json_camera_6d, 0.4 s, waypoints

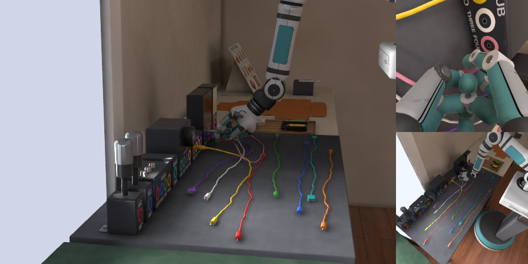R 80 30 2082, -67 68 29, -4 -42 91, 18, tips 0 14 125, 15 -6 146, 10 16 146, 15 -11 103, 22 8 80. Base. Camera 519, 0 -98 -21
{"arm": {"position": [0.080, 0.030, 2.082], "rotation": [-0.737, -0.601, -0.309, -0.039, -0.419, 0.907], "gripper": 0.018, "thumb": [0.000, 0.014, 0.125], "index": [0.015, -0.006, 0.146], "middle": [0.010, 0.016, 0.146], "ring": [0.015, -0.011, 0.103], "little": [0.022, 0.008, 0.080]}, "base": [0.000, 0.000, 0.000]}

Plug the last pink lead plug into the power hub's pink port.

{"arm": {"position": [0.077, 0.032, 2.082], "rotation": [-0.737, -0.600, -0.311, -0.045, -0.416, 0.908], "gripper": 0.026, "thumb": [0.000, 0.028, 0.100], "index": [0.006, 0.009, 0.138], "middle": [0.013, -0.001, 0.139], "ring": [0.013, -0.017, 0.094], "little": [0.019, 0.006, 0.093]}, "base": [0.000, 0.000, 0.000]}
